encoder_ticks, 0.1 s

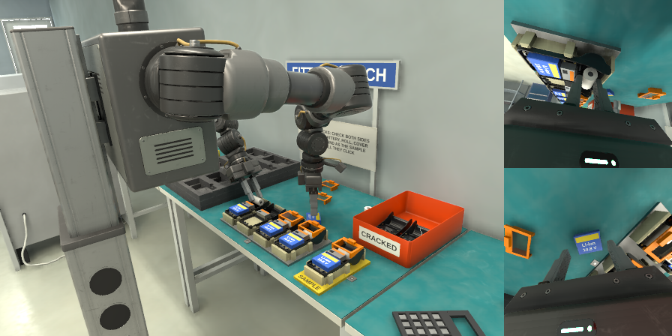R joints 82 -5 -112 73 -67 -2 25, 502 7 51, 0 0 -100, -58 -81 0, 69. L joints 73 51 -117 119 -23 -10 56, 387 169 59, 6 -60 -80, 99 10 0, 22. Torso joints 693. Base. Camera -121 -793 553, 44 83 -34, 87 -49 -8
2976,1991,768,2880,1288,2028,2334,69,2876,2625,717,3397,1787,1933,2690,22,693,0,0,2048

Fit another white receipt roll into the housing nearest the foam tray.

2976,1991,768,2880,1288,2028,2334,69,2873,2623,717,3391,1789,1935,2688,12,693,0,0,2048
